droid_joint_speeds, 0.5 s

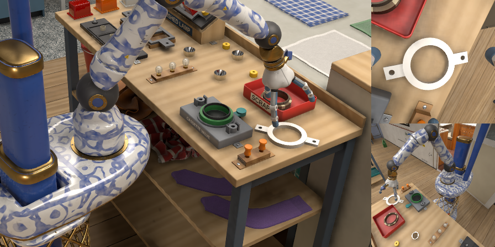R joints 35 26 10 100 -8 35 79, 547 -251 114, 30 -16 -94, -19 -98 10, 142, tips 0 -79 147, 68 39 147, -68 40 147. Torso joints 519. Base. Camera -722 -1158 1099, 57 59 -57, 74 -67 5

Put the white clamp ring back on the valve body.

[0.03, 0.64, 0.09, -0.80, -0.09, 0.78, -0.22, 0.00, 0.000, 0.000, 0.000, 0.000, 0.000, 0.000, 0.000, 0.000, 0.000, -0.001, 0.000, 0.000, 0.000]
